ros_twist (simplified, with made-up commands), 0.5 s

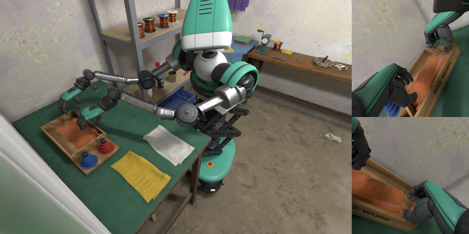R 798 -274 871, 30 6 -95, 93 20 31, 29, tips 15 25 124, 21 69 125, 4 69 125, -13 70 121, -27 71 110. L 739 -104 877, 31 -6 -95, -93 21 -31, 30, tips 15 -24 124, 21 -69 125, 4 -70 125, -13 -70 122, -28 -72 109. Base. Camera 711 634 1488, -39 -62 -68, -84 55 -1

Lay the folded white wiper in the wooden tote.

right_twist: {linear: {x: 0.009, y: 0.003, z: 0.063}, angular: {x: 0.00, y: 0.00, z: 0.00}}
right_gripper: {position: 0.030}
right_thumb: {thumb_x: 0.000, thumb_y: 0.000, thumb_z: 0.000}
right_index: {index_x: 0.000, index_y: 0.000, index_z: 0.000}
right_middle: {middle_x: 0.000, middle_y: 0.000, middle_z: 0.000}
right_ring: {ring_x: 0.000, ring_y: 0.000, ring_z: 0.000}
right_little: {little_x: 0.000, little_y: 0.000, little_z: 0.000}
left_twist: {linear: {x: 0.009, y: 0.003, z: 0.063}, angular: {x: 0.00, y: 0.00, z: 0.00}}
left_gripper: {position: 0.030}
left_thumb: {thumb_x: 0.000, thumb_y: 0.000, thumb_z: 0.000}
left_index: {index_x: 0.000, index_y: 0.000, index_z: 0.000}
left_middle: {middle_x: 0.000, middle_y: 0.000, middle_z: 0.000}
left_ring: {ring_x: 0.000, ring_y: 0.000, ring_z: 0.000}
left_little: {little_x: 0.000, little_y: 0.000, little_z: 0.000}
cmd_vel: {linear: {x: 0.000, y: 0.000}, angular: {z: 0.000}}
